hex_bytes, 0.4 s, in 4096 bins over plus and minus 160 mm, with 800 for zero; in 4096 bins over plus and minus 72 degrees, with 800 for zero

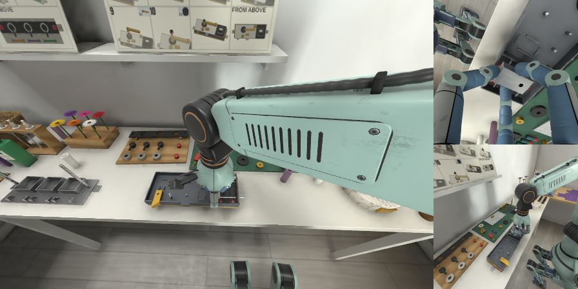R -4 385 192, 1 100 0, 3 0 100, 25, tips 0 -18 145, 20 11 146, -19 11 146. Base. Head 3 45. Camera 468, 0 71 70, 100 0 0

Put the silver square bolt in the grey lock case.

B967AD8AA7FD7FF80FED38008008007EF8067F28018047F4800800800800800
